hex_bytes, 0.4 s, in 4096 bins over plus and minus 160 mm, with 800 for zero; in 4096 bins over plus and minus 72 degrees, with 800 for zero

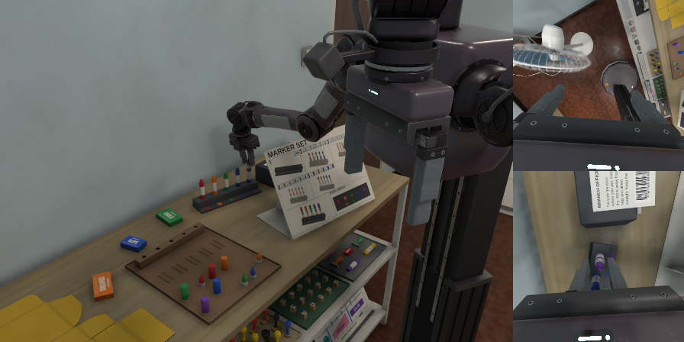R -39 722 1543, 15 97 17, 76 0 -65, 29. L 135 230 429, 0 100 0, -34 0 94, 110. Base. Camera 1647, -1 44 90, 100 1 0

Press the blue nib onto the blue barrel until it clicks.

76083C6198008007F0BD68018057FF800800800000800800800
